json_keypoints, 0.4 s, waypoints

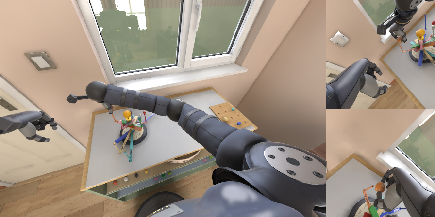R 621 39 192, 2 -1 -100, 99 -14 2, 16, tips 17 25 107, 17 66 108, 7 45 62, -10 42 56, -22 42 51. L 501 252 270, 2 -1 -100, -94 33 -2, 20, tips 15 -22 125, 15 -72 126, 6 -43 74, -10 -40 66, -21 -39 60. Base. Head -26 46. Camera 123 -34 625, 63 -30 -72, -43 -90 0
{"right": {"points": [619.0, 39.5, 312.4, 603.6, 41.4, 192.1, 639.0, 36.3, 192.8], "thumb": [16.8, 25.2, 107.0], "index": [17.2, 66.4, 108.0], "middle": [6.5, 45.4, 62.3], "ring": [-9.9, 42.2, 56.1], "little": [-21.6, 41.9, 50.5]}, "left": {"points": [498.6, 253.6, 389.8, 482.1, 259.1, 269.3, 519.9, 245.7, 270.2], "thumb": [14.7, -22.4, 124.7], "index": [15.2, -71.8, 126.1], "middle": [5.9, -43.2, 73.6], "ring": [-9.7, -40.3, 65.7], "little": [-21.1, -39.0, 59.5]}, "base": [0.0, 0.0, 0.000], "head": [-0.449, 0.801]}

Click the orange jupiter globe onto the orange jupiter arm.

{"right": {"points": [626.4, 49.0, 307.6, 619.2, 50.6, 187.4, 639.0, 47.6, 187.8], "thumb": [17.0, 32.5, 104.2], "index": [18.4, 57.3, 104.5], "middle": [6.6, 44.6, 62.9], "ring": [-10.0, 42.4, 55.9], "little": [-21.3, 41.9, 50.4]}, "left": {"points": [498.3, 253.5, 389.8, 481.7, 259.0, 269.4, 519.6, 245.6, 270.3], "thumb": [14.8, -21.7, 124.7], "index": [15.0, -72.0, 126.0], "middle": [5.8, -43.4, 73.9], "ring": [-9.7, -40.3, 65.4], "little": [-21.8, -39.1, 59.2]}, "base": [0.0, 0.0, 0.001], "head": [-0.452, 0.801]}
